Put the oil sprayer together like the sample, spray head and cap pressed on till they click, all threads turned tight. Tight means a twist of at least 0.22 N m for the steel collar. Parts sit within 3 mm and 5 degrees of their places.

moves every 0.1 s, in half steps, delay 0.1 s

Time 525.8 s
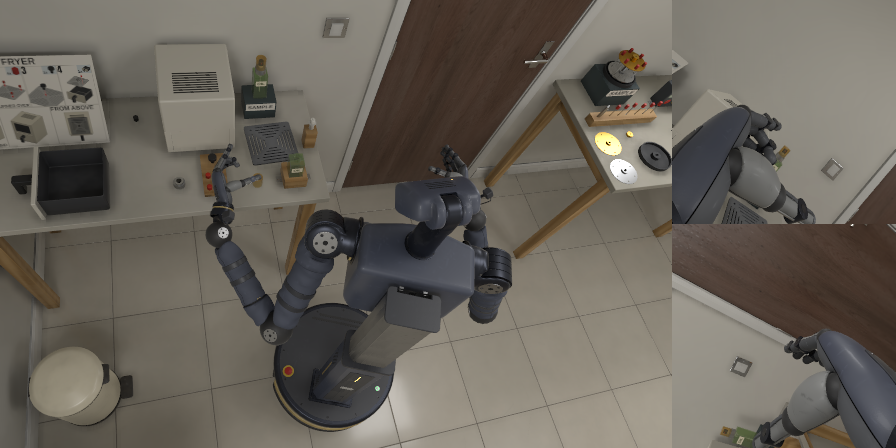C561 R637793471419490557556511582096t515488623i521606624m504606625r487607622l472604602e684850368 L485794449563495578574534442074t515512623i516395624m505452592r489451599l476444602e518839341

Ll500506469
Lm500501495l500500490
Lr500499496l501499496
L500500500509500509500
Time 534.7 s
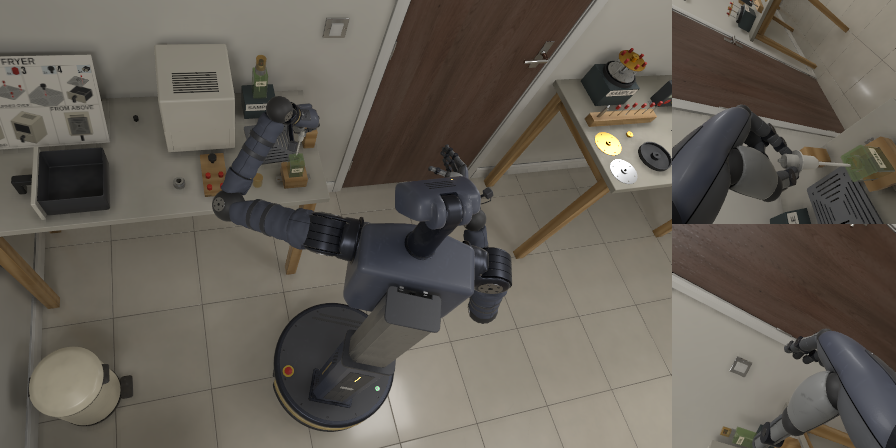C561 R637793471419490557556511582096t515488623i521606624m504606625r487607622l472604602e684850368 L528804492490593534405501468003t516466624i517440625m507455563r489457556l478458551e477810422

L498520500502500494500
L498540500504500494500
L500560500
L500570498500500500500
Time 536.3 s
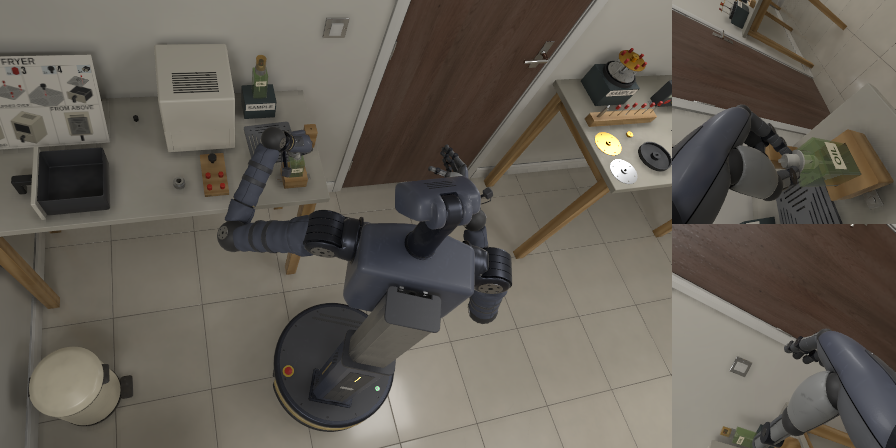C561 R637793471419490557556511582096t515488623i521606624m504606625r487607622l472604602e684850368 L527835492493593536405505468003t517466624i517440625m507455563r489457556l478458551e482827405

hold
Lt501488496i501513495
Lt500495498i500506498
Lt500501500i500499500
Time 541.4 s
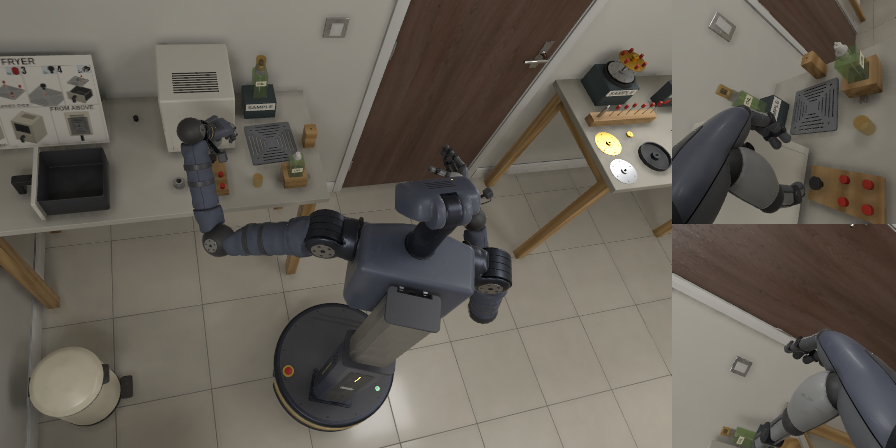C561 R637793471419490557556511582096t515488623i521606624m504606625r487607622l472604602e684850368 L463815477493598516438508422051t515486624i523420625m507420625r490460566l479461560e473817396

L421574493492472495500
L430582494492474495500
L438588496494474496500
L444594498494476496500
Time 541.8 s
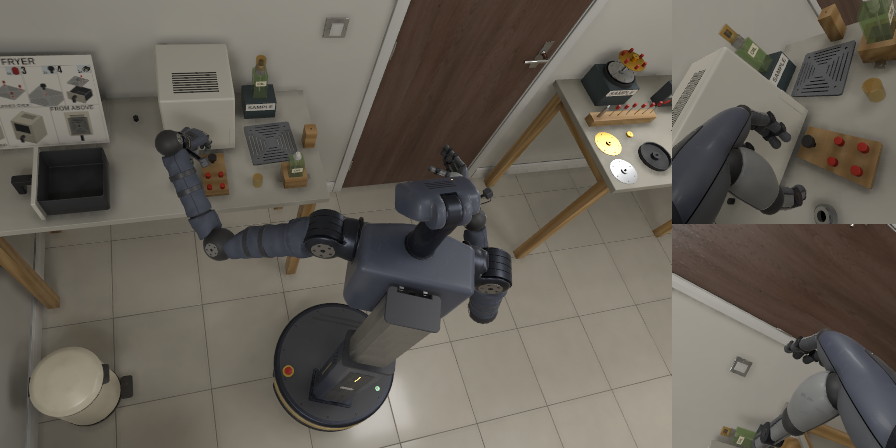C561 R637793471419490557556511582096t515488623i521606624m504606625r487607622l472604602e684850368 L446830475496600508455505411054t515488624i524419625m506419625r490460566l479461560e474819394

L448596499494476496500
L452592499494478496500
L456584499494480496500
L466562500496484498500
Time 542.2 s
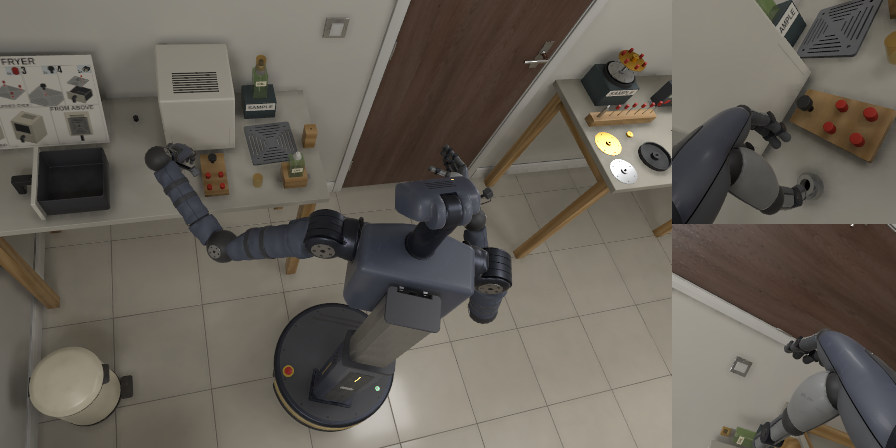C561 R637793471419490557556511582096t515488623i521606624m504606625r487607622l472604602e684850368 L436848474498600504470503405054t515488624i524419625m506419625r490460566l479461560e476822395

L478542499498490498500
L490520501498494500500
L498506500
hold
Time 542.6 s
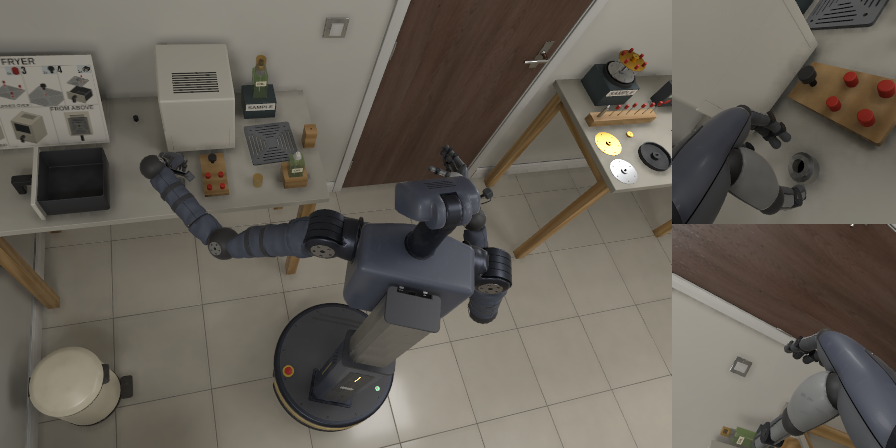C561 R637793471419490557556511582096t515488623i521606624m504606625r487607622l472604602e684850368 L429861474500600500480500402054t515488624i524419625m506419625r490460566l479461560e476822397

hold
L500510500t500499500
L500522500t500494500i500502500m500502500r500500499l500500499
L500528498t500497500i500503500r499500500l500501500
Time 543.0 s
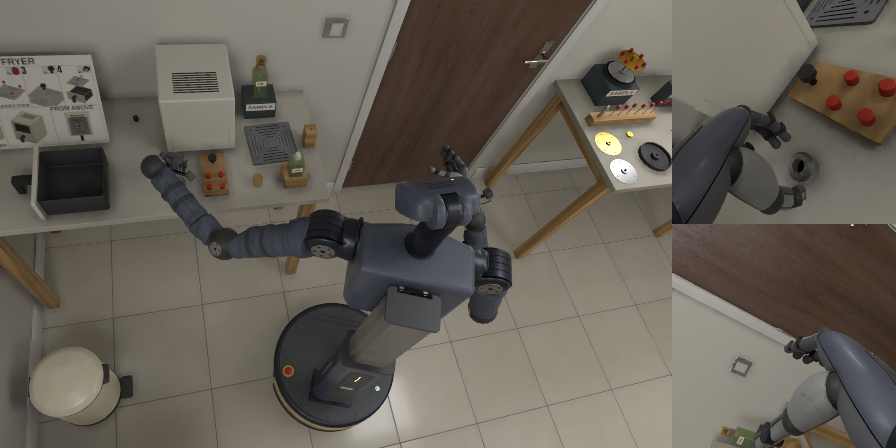C561 R637793471419490557556511582096t515488623i521606624m504606625r487607622l472604602e684850368 L429861474500600500480500402054t515488624i524419625m506419625r490460566l479461560e477823397

L502530498t500495500m500502500r500500499l500500499
L502526498t500501500i500501500r500500501l500500501
L502520498
L500510500
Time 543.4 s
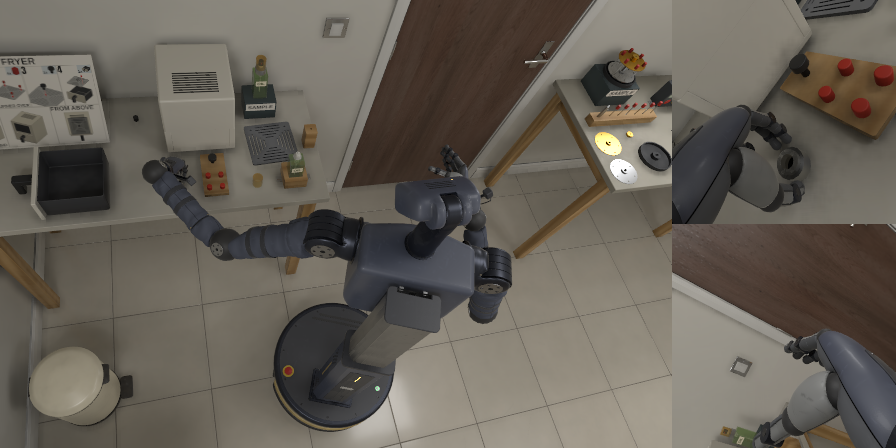C561 R637793471419490557556511582096t515488623i521606624m504606625r487607622l472604602e684850368 L429867474500600500480500402047t515483624i524421625m506421625r490460566l479461559e478824397

hold
Ll500500499
Lt500496500i500504500m500504500r500500499
Lt500493500i500508500m500508500
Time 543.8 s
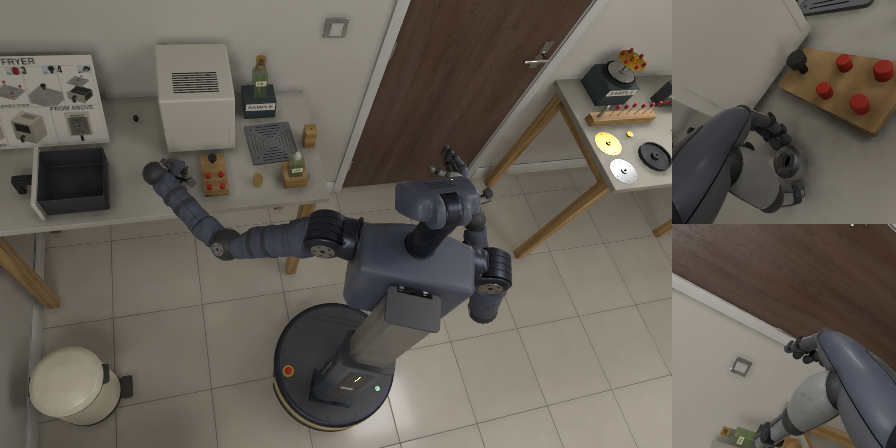C561 R637793471419490557556511582096t515488623i521606624m504606625r487607622l472604602e684850368 L429869474500600500480500402048t515485624i524422625m506421625r490460567l479461560e478824397

Lt500495500i500502500m500502500
Lt500498500i500502500m500502500
Lt500496500i500505500m500505500
Li500505500m500505500
Lt500499500i500501500m500501500
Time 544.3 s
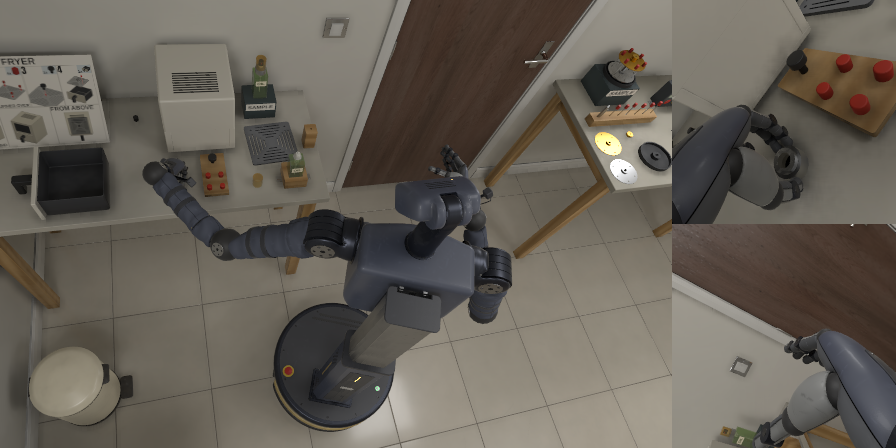C561 R637793471419490557556511582096t515488623i521606624m504606625r487607622l472604602e684850368 L429869474500600500480500402038t515479624i524427625m506427625r490460566l478461559e478824397

Lt501494498i499502499m500501499
Lt501488498i499504499m500503499r500500497l501500498
Lt501485497i499507499m500506498
Lt501487497r500500497l501499497
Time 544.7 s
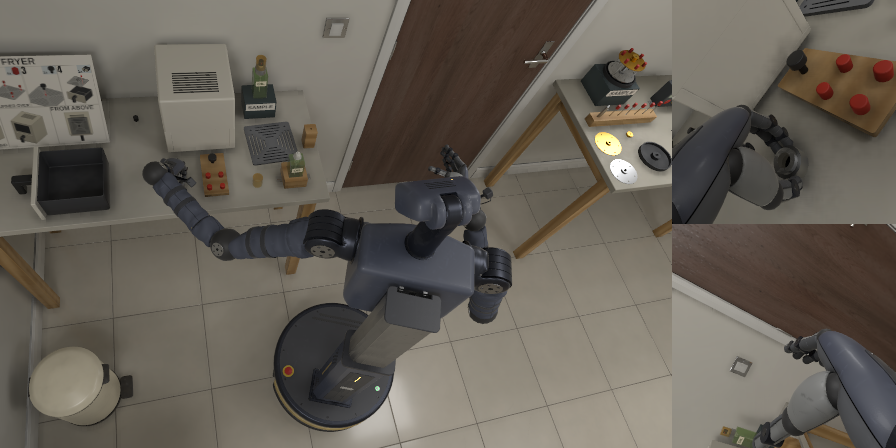C561 R637793471419490557556511582096t515488623i521606624m504606625r487607622l472604602e684850368 L429869474500600500480500402033t515477624i524428625m506429625r490460564l479461558e478824397

Lt501487497i499509498m500507498r500500497
Lr500500497l500500498
Lr500500497l500500498
hold
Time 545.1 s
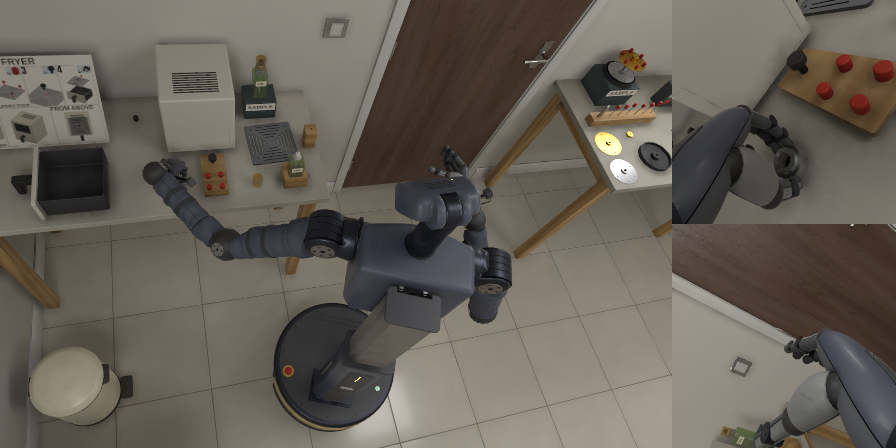C561 R637793471419490557556511582096t515488623i521606624m504606625r487607622l472604602e684850368 L429869474500600500480500402032t515477624i524429625m506430625r490460560l479460555e478824397

L502496500t501486497r500499497l500499498
L504472500502498498500
L508446499502494498500l500499498
L530428502500490500500r499499498l500499498
L557420506500488500500
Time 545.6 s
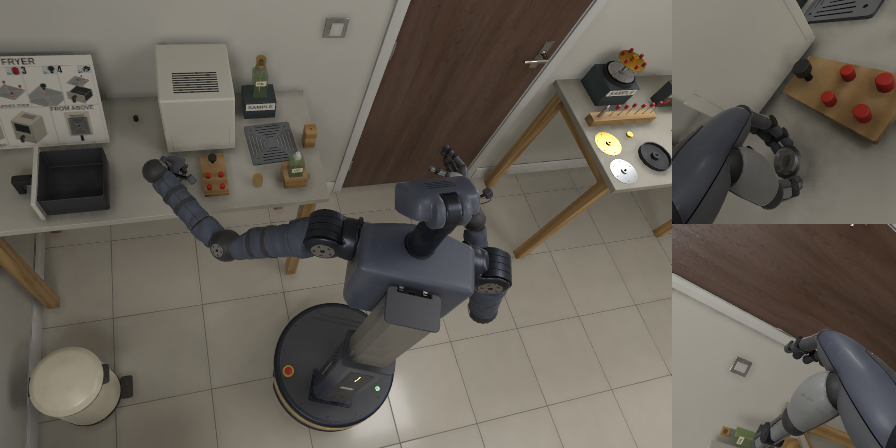C561 R637793471419490557556511582096t515488623i521606624m504606625r487607622l472604602e684850368 L430863474501600501482501402032t515477624i524429625m506430625r490459558l479459553e478824396

L575420507500488500500
L581424509500488500500r500498499
L583426511500486500500
L585426509500486498500
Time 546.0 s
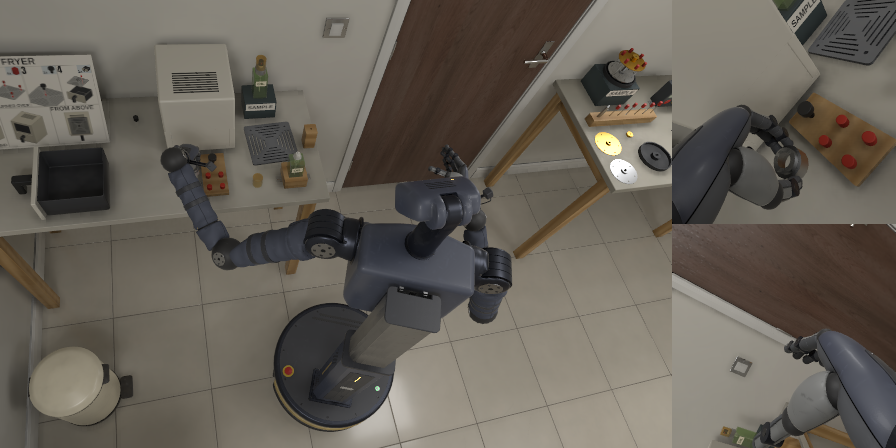C561 R637793471419490557556511582096t515488623i521606624m504606625r487607622l472604602e684850368 L442848475500600501490501401032t515477624i524429625m506430625r490459556l478458551e480827391

L585426509500488498500
L585426509500488498500
L585426511500488498500
L583426511500488500500
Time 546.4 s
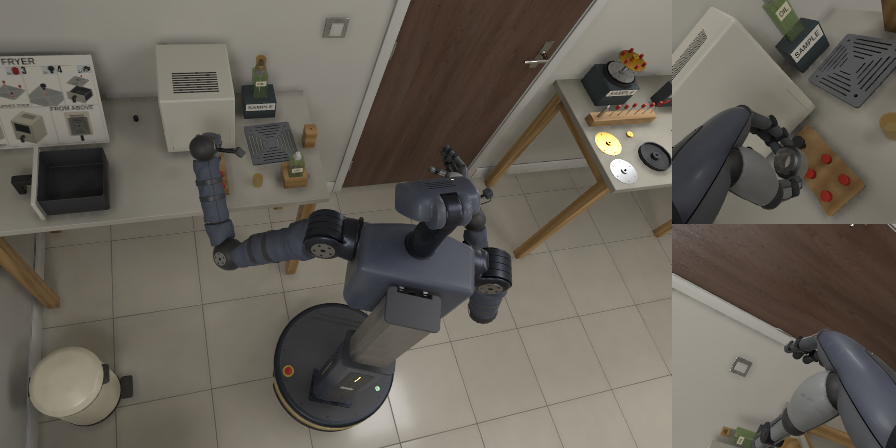C561 R637793471419490557556511582096t515488623i521606624m504606625r487607622l472604602e684850368 L462830477500600501501501400032t515477624i524429625m506430625r490457556l478458551e480828392

L585430511500488500500
L589436512500486498500e476462532
L597450516500486498500e468450528
L604466522500486498500e462434526
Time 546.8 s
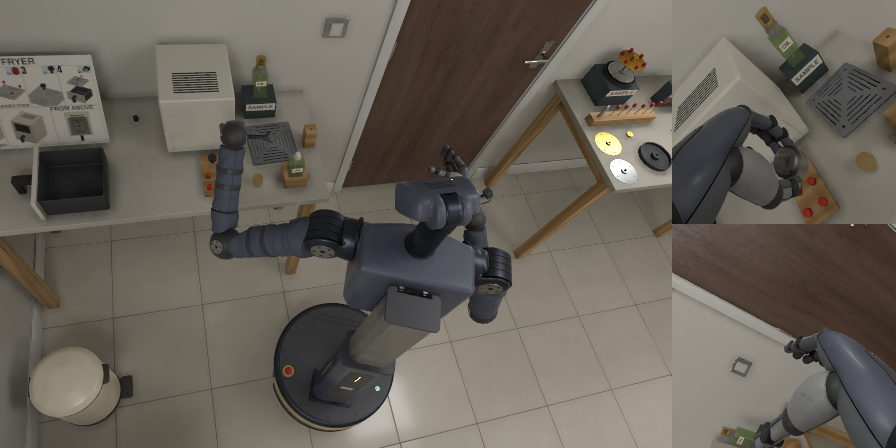C561 R637793471419490557556511582096t515488623i521606624m504606625r487607622l472604602e684850368 L481815480499600501511501401032t515477624i524429625m506430625r490457556l478458551e477822398

L606490525502486498500e466430528
L606508527502486498500
L604526530500486498500
L600536532500486498500e520494571
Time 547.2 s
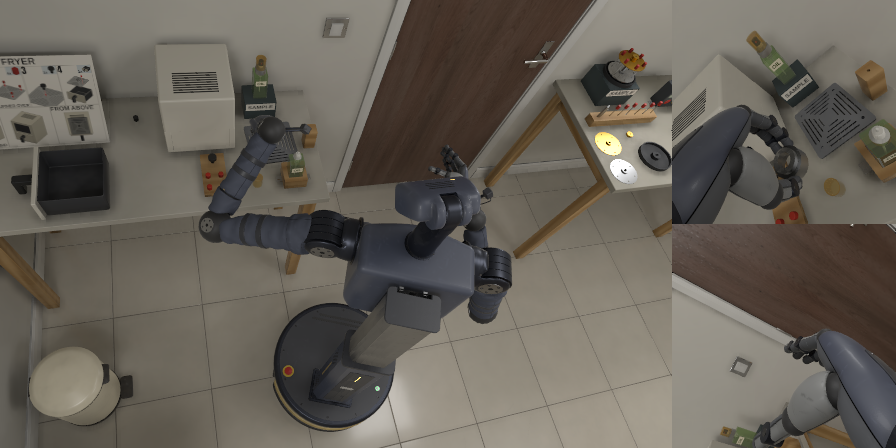C561 R637793471419490557556511582096t515488623i521606624m504606625r487607622l472604602e684850368 L503812485499600501521501402032t515477624i524429625m506430625r490457556l478458551e470808405

L596540532502488498500
L590540528502490498500
L559538518
L529536508500498498500
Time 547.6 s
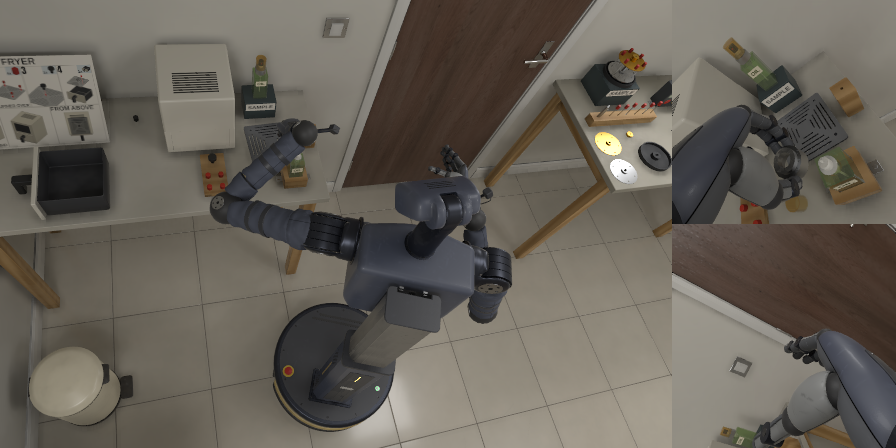C561 R637793471419490557557511582096t515488623i521606624m504606625r487607622l472604602e684850368 L524820491499600501530501405032t515477624i524429625m506430625r490457556l478458551e477811421

L508522501
L500508498
hold
hold
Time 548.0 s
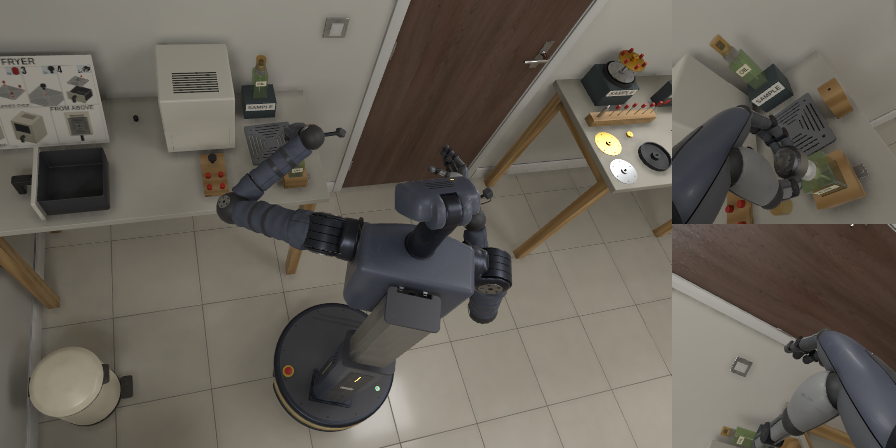C561 R637793471419490557556511582096t515488623i521606624m504606625r487607622l472604602e684850368 L528825492500600501531501405032t515477624i524429625m506430625r490457556l478458551e480814422

L502510500
L502524500
L502530500
L500530500
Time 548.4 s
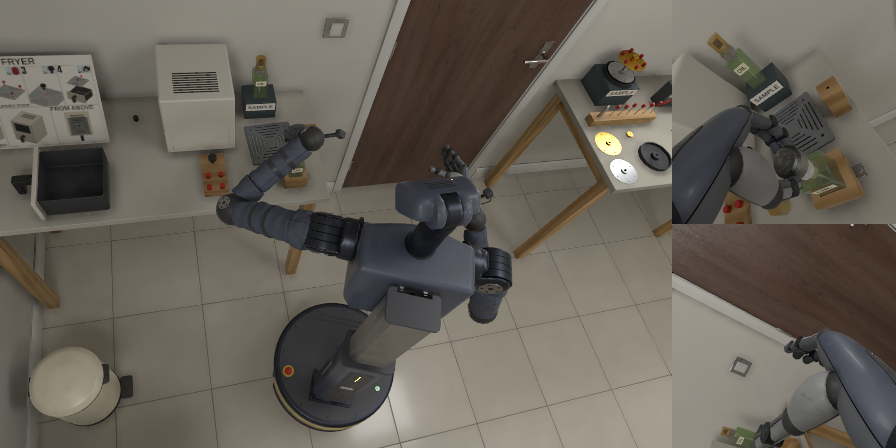C561 R637793471419490557556511582096t515488623i521606624m504606625r487607622l472604602e684850368 L528827492500600501531501405032t515477624i524429625m506430625r490457556l478458551e480815421

L500524500
L500520500
L500518498
L500516498
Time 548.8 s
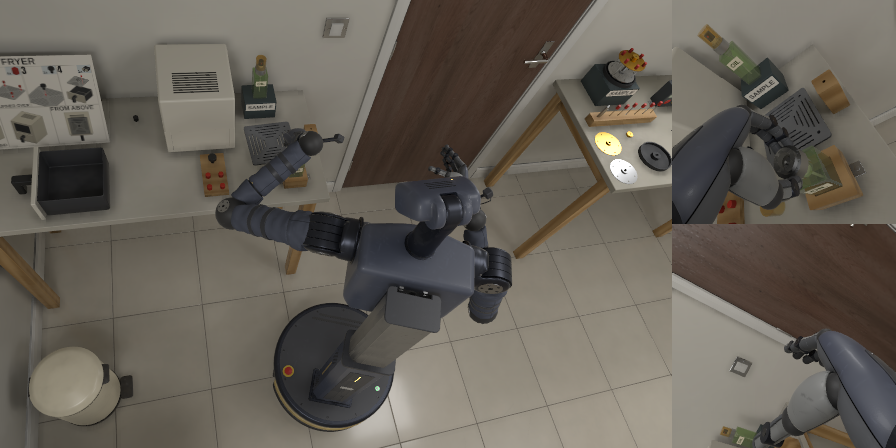C561 R637793471419490557556511582096t515488623i521606624m504606625r487607622l472604602e684850368 L528833492500600501531501405032t515477624i524429625m506430625r490457556l478458551e479817418

L500508500
hold
hold
hold
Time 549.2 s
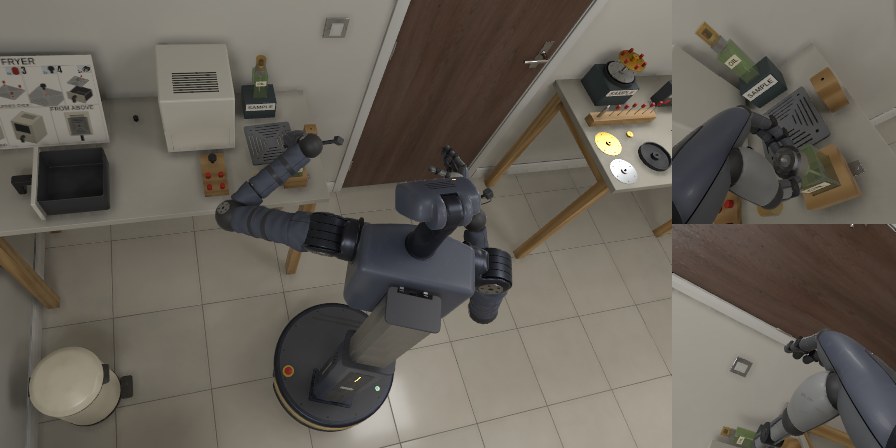C561 R637793471419490557556511582096t515488623i521606624m504606625r487607622l472604602e684850368 L528835492500600502531502405032t515477624i523429625m506430625r490457556l478458551e479817417

hold
hold
hold
hold
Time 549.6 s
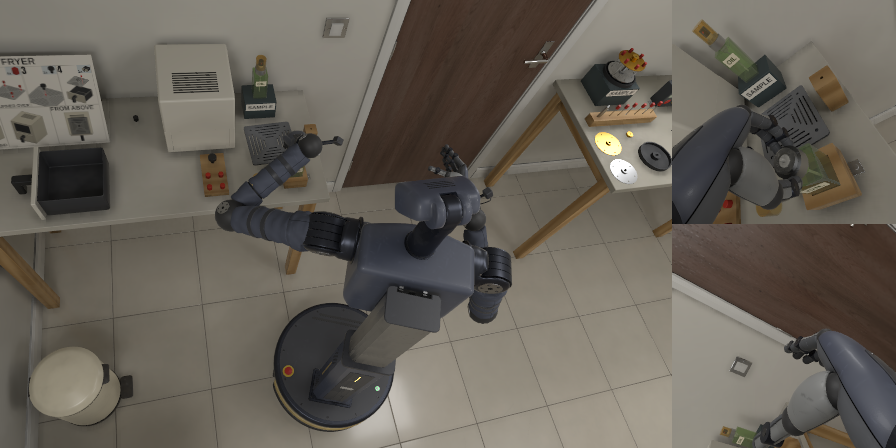C561 R637793471419490557556511582096t515488623i521606624m504606625r487607622l472604602e684850368 L528836492500600501531501405032t515477624i524429625m506430625r490457556l478458551e479817417

hold
L498498500500524500500t500485497i500508499
L498498500500552500500
L498500500500578500500
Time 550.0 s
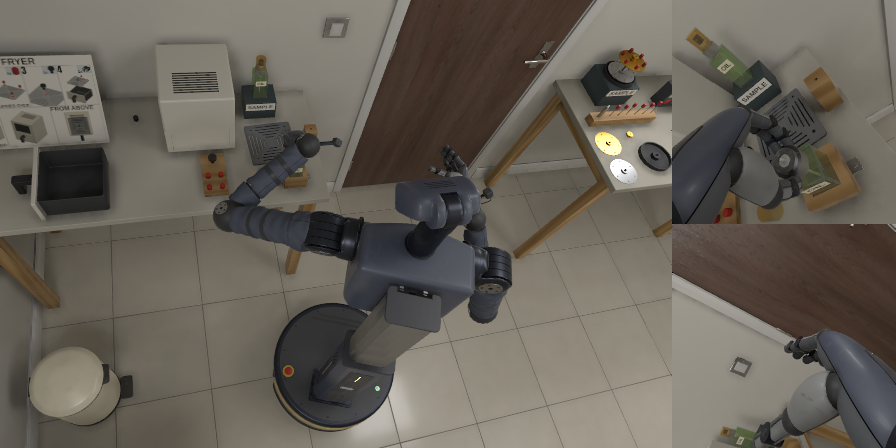C561 R637793471419490557556511582096t515488623i521606624m504606625r487607622l472604602e684850368 L528836492500600501519501402032t515477624i524429625m506430625r490457556l478458551e478816416

L500500500500594500500
L500500502500598500500
L500500502500598498500
L500500502500598498500e501492514
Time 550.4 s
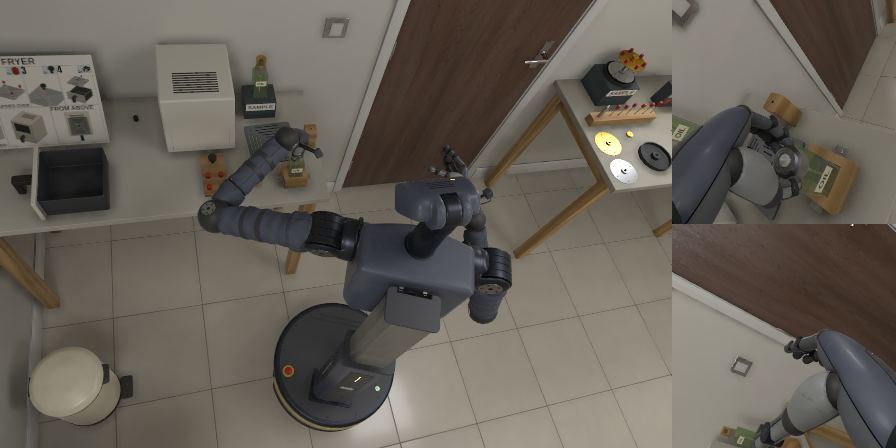C561 R637793471419490557556511582096t515488623i521606624m504606625r487607622l472604602e684850368 L528836492500600500454500411032t515477624i524429626m506430625r490457556l478458551e469804409

L500500502500598498500
L502500502500600500500
L502500504500602500500
L504500502500602500500
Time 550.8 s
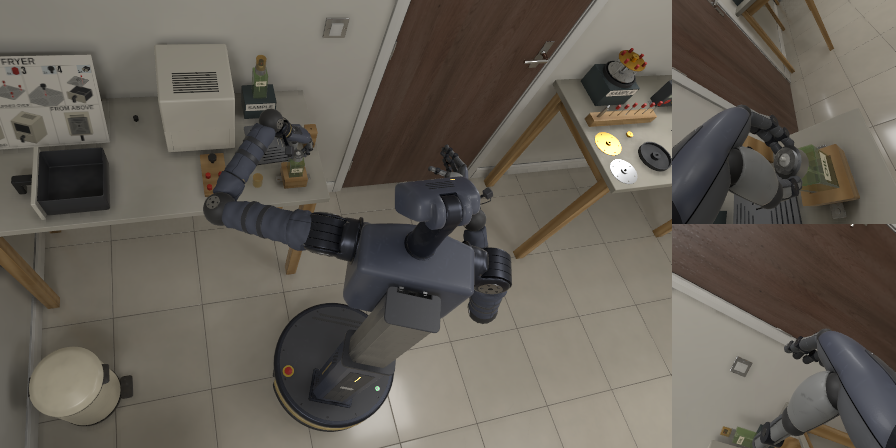C561 R637793471419490557556511582096t515488623i521606624m504606625r487607622l472604602e684850368 L528836493501600500406500465032t515477624i525429626m506430625r490457556l478458551e472805416

L504500502500602500500
L504500500500604500500e553492583
L504500500500604500500e541462578
L504500500500602500500t501485496m500507498e533440572
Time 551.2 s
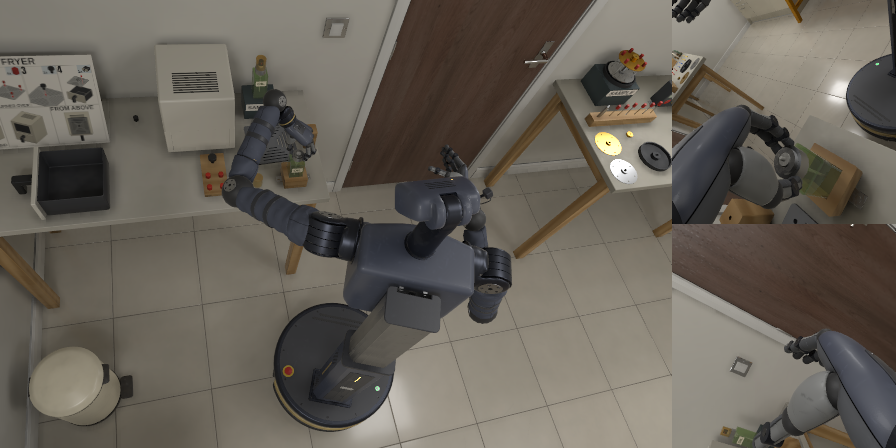C561 R637793471419490557556511582096t515488623i521606624m504606625r487607622l472604602e684850368 L528836493501600499408501539032t515477624i525429626m506430625r490457556l478458551e483808432

L502500500500602502500e530434562
L502500500500594502500e527430554
L502500498500582502500e521426543
L500500498500574500500e518424535
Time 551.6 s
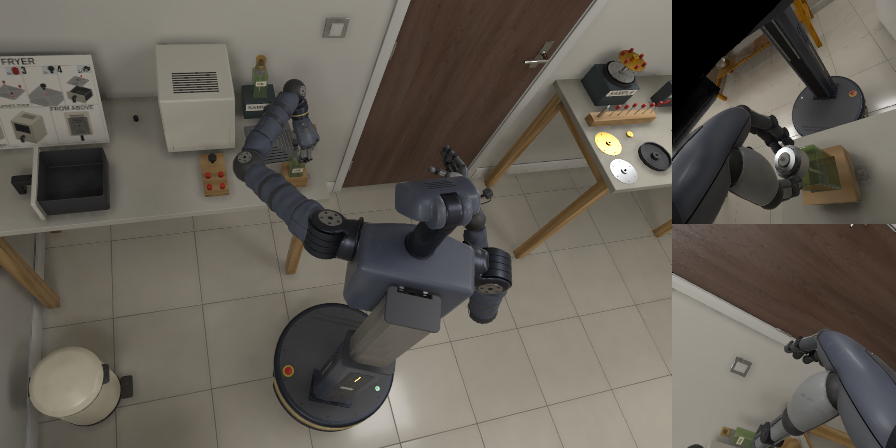C561 R637793471419490557557511582096t515488623i521606624m504606625r487607622l472604602e684850368 L529836493501600499449501586032t515477624i525429626m506430625r490457556l478458551e489794446

L498500498500568500500e520436529
L500500498500558500500t501488498i499507499m500505499e519452523
L500500498500536500500t500496500i500502500m500502500e513466515
L500500500500516500500t500501500i500499500m500499500
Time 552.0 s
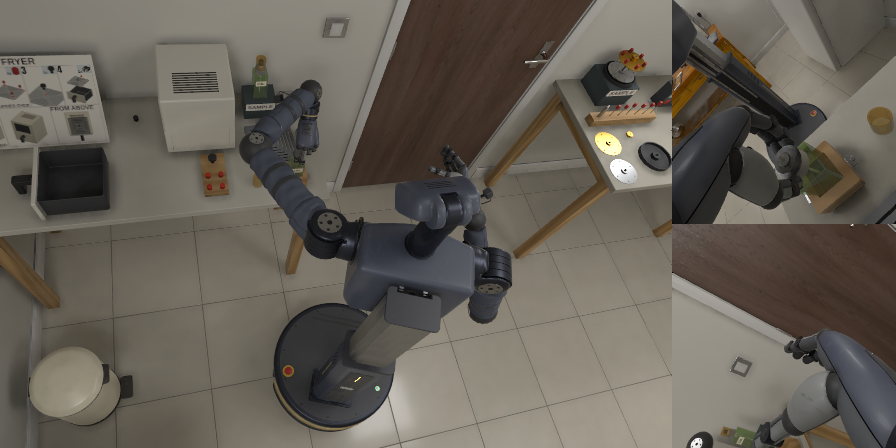C561 R637793471419490557556511582096t515488623i521606624m504606625r487607622l472604602e684850368 L529836492500600499500501600033t516477624i525429626m506430625r490457556l478458551e493780452

Lt499502500i500498500m500498500
Lt499503500i500497500m500496500
Lt499504500i500496500m500496500
Li499496500m500496500r500502504l500501504
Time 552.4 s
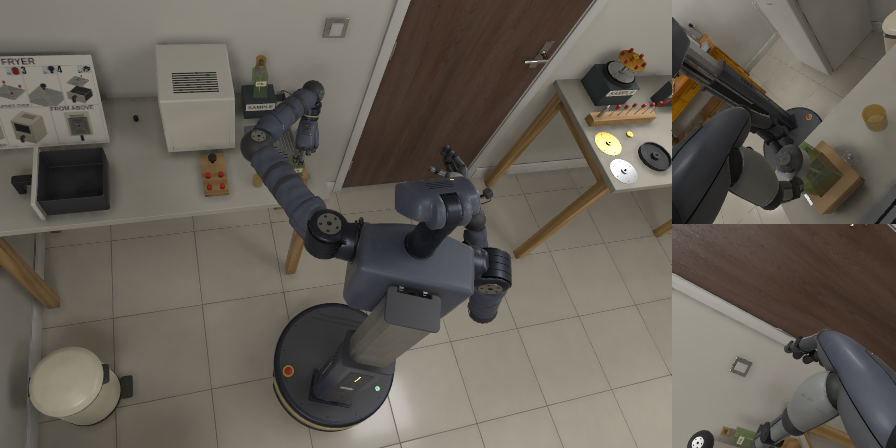C561 R637793471419490557556511582096t515488623i521606624m504606625r487607622l472604602e684850368 L529836493500600499504501600039t515480625i525426626m506426625r490457556l478458551e494778453

Lr500501503l500501503
Li499500500r500502506l501502506
L498498500
L496498500502496500500l500500503e496484498
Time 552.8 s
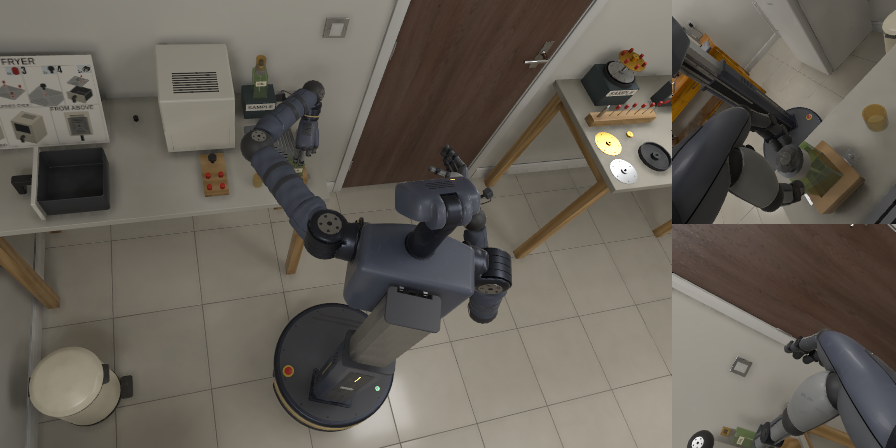C561 R637793471419490557556511582096t515488623i521606624m504606625r487607622l472604602e684850368 L529836493500600499504501600044t515483625i524423626m506423625r490459560l478460555e494778453

L496498500502474500500r500500502l500500502e487480491
L498498498500448500500r500500502
L500500498500422500500r500500502
L498502500500404500500r500500502l501500501e453506459
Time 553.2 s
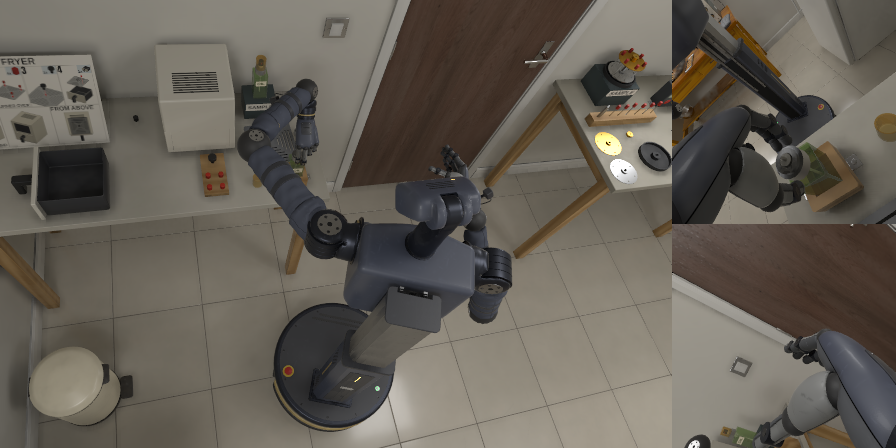C561 R637793471419490557556511582096t515488623i521606624m504606625r487607622l472604602e684850368 L528836492500600500478500597044t515483625i524424626m506423625r490460564l478461559e492776451

L498500500500398500500r500500502
L498498498500396498500
L500500496502394498500
L500500498502394500500
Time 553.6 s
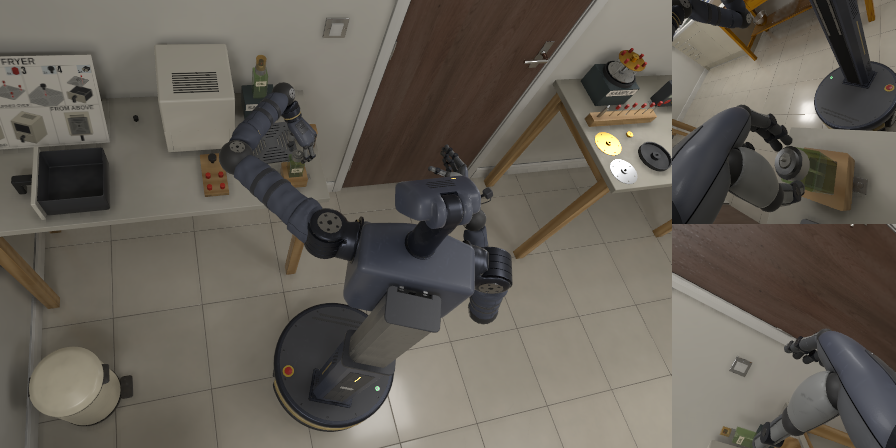C561 R637793471419490557556511582096t515488623i521606624m504606625r487607622l472604602e684850368 L528836493500600499416500555044t515483625i524424626m506423625r490460566l479461560e481778441

L500498498500394500500
L500500498500396498500
L502500500502402500500
L502498498502408500500
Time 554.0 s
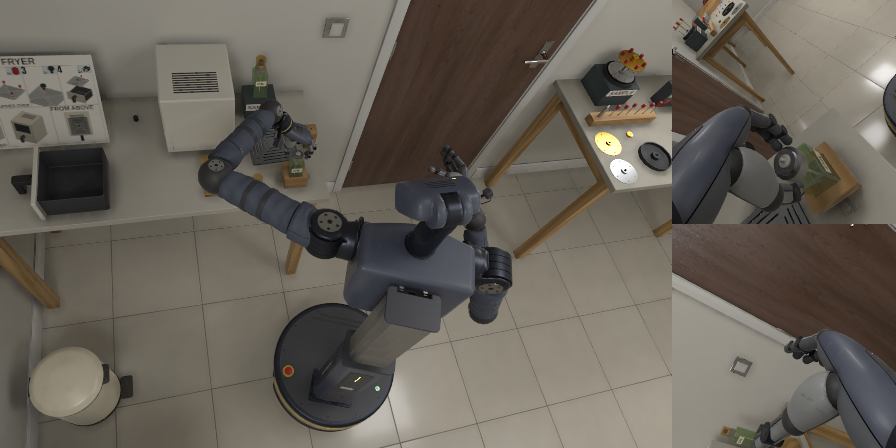C561 R637793471419490557556511582096t515488623i521606624m504606625r487607622l472604602e684850368 L528836492500600499402500481044t515483625i524424626m506423625r490460566l479461560e469777424

L502498498502416500500
L502500498502422500500
L502500500500426500500
L502500500500428498500
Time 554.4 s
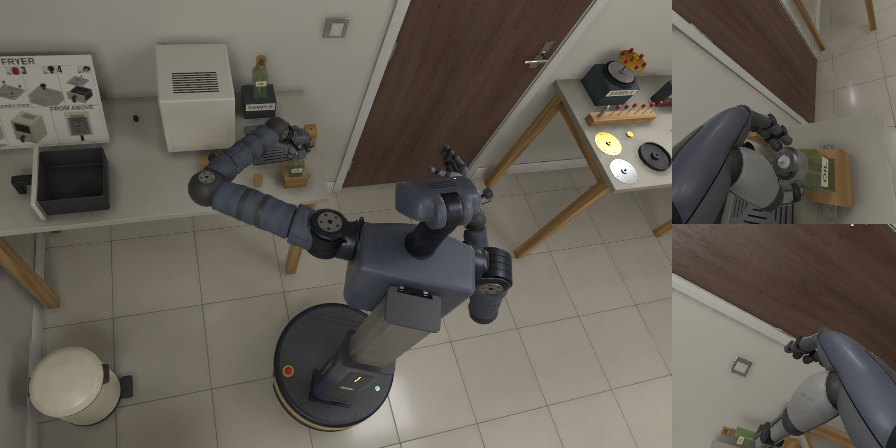C561 R637793471419490557556511582096t515488623i521606624m504606625r487607622l472604602e684850368 L528836492499600500431500428044t515483625i524424626m506423625r490460566l479461560e464775413

L500500500500426500500
L500500500500426500500
Re500502500 L502498502502418500500e510500529
L502500502500410500500
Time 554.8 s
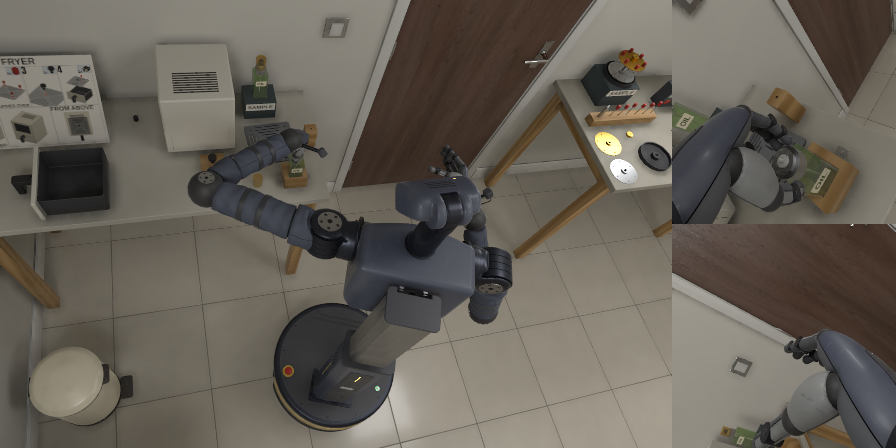C561 R637793471419490557556511582096t515488623i521606624m504606625r487607622l472604602e684850368 L528836492500600500478500402044t515483625i524424626m506423625r490460566l479461560e464776413

L502498504500402500500
L500500502500396500500e543508585
L500500502500394502500
L500500502498394502500t500499500i500503500m500501500e562500594
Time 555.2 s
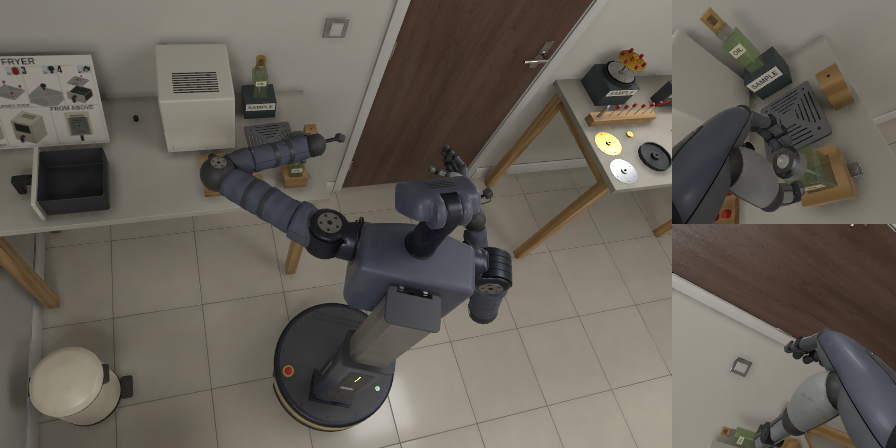C561 R637793471419490557556511582096t515488623i521606624m504606625r487607622l472604602e684850368 L528836492501600500540500409044t515483625i524424626m506423625r490460566l479461560e470777426

L502500500498412502500t500494500i500507500m500505500
L500498500498438502500i500507500m500505500
L500500498498466502500t500495500i500503500m500505500
Lt500500499i500503500m500501500
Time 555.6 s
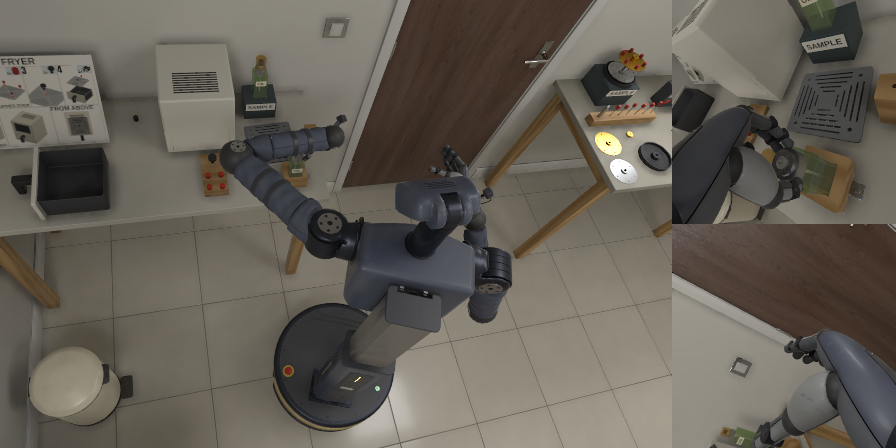C561 R637793471419490557556511582096t515488623i521606624m504606625r487607622l472604602e684850368 L528836492500600500587500450036t515479625i524429626m506427626r490460566l479461560e480778441

L500500498500512500500t501494499i500505499m500503499r500500499l500500499
L500500498500540500500t501488498i499508498m500506498r500500497l500500497
L500500498500568500500t501483496i499509497m500508497
L500500498498588500500r500500497l501500497e448488431
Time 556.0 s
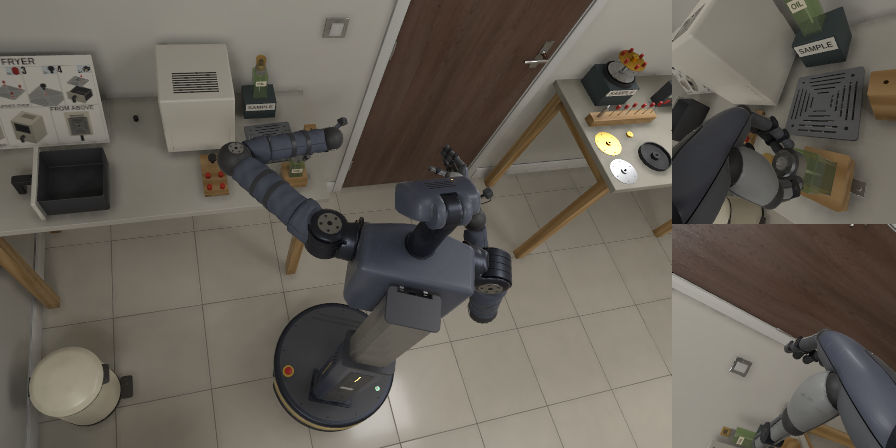C561 R637793471419490557556511582096t515488623i521606624m504606625r487607622l472604602e684850368 L528836492499600500579501438033t516477624i524431626m506428625r490460564l479461558e479778439

L498500498500600500500t500484496i499509498m500508498r500500497
L498500498500604498500r500500497l501499498
L498500498500600498500r500500497l500500498
L498500500500596500500
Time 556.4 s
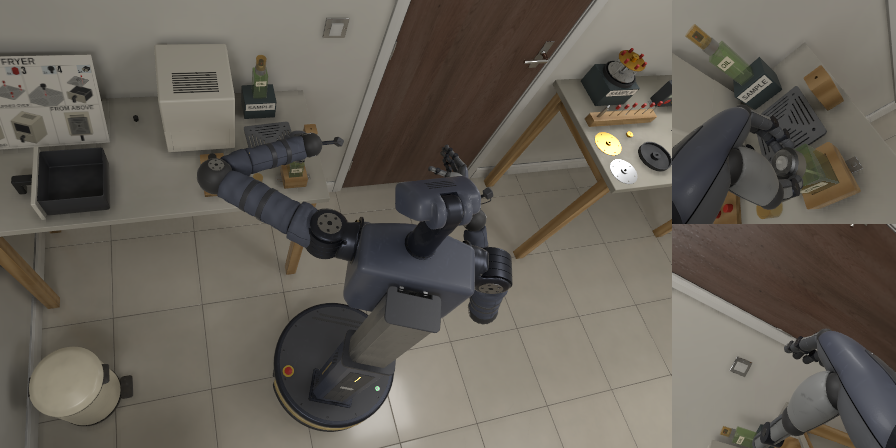C561 R637793471419490557556511582096t515488623i521606624m504606625r487607622l472604602e684850368 L528836492500600499518499402032t516477624i524431626m507428625r490460561l479460555e468776423

L498500500502590500500r500499497l500500498
L498500500500582498500
L498500500500576498500
L498500502502574498500r499499498l500499499
